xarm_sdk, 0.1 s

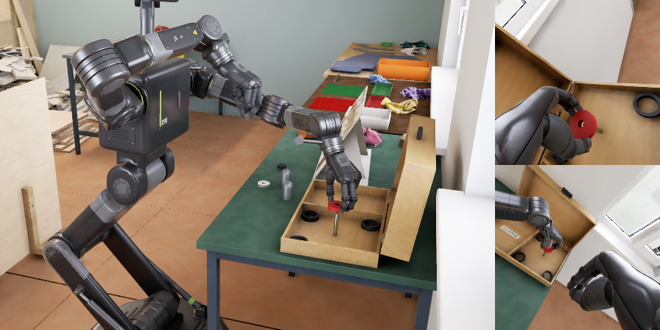R 386 -166 1171, 0 0 -100, 100 9 0, 0, tips 16 42 123, 24 50 125, 6 50 125, -10 41 60, -22 40 55. L 619 -51 911, 0 0 -100, -75 66 0, 45, tips 16 -16 124, 24 -77 125, 7 -76 125, -10 -43 56, -22 -42 50. Base. Camera 865 -1447 1556, -32 88 -36, 94 35 2
right.set_servo_cartesian([386.4, -165.7, 1170.8, 179.8, -0.2, 94.9])
right.set_gripper_position(0)
right.move_thumb(15.6, 41.8, 123.5)
right.move_index(24.4, 50.2, 125.5)
right.move_middle(6.2, 50.2, 124.5)
right.move_ring(-9.9, 40.9, 60.4)
right.move_little(-21.7, 40.2, 54.8)
left.set_servo_cartesian([619.5, -51.5, 910.9, 179.9, -0.2, -131.0])
left.set_gripper_position(397)
left.move_thumb(15.6, -16.4, 124.5)
left.move_index(23.9, -76.9, 125.5)
left.move_middle(6.6, -75.6, 125.1)
left.move_ring(-10.1, -43.4, 55.6)
left.move_little(-22.0, -42.2, 50.4)
base.move(0.0, 0.0, 0.0)

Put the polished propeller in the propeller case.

right.set_servo_cartesian([386.6, -165.8, 1170.8, 179.8, -0.2, 94.9])
right.move_thumb(15.9, 45.1, 122.5)
right.move_index(23.4, 48.5, 124.9)
right.move_middle(6.0, 48.1, 124.5)
right.move_ring(-9.9, 41.0, 60.6)
right.move_little(-21.4, 40.2, 54.8)
left.set_servo_cartesian([619.5, -51.4, 905.7, 179.9, -0.2, -131.1])
left.set_gripper_position(267)
left.move_thumb(17.1, -31.4, 122.4)
left.move_index(22.6, -68.1, 124.3)
left.move_middle(6.2, -69.6, 124.1)
left.move_ring(-10.2, -43.6, 55.4)
left.move_little(-21.6, -42.2, 50.3)
base.move(0.2, 0.2, 0.0)
